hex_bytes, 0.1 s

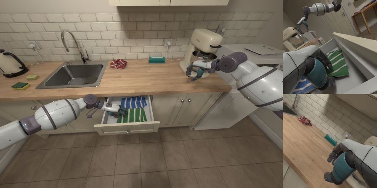R 370 403 591, -9 97 24, -34 -26 91, 36, tips 21 29 154, 30 86 155, 5 86 155. L -167 661 412, 34 94 3, -94 34 -6, 29, tips 21 -34 152, 30 -83 154, 6 -84 154. Base. Head -5 45. Camera 1448, 0 71 71, 100 0 0

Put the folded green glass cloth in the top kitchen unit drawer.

800800800800800800B19800800800800800800800800800800800800800800800B13800800800800800800800800800800800800800800
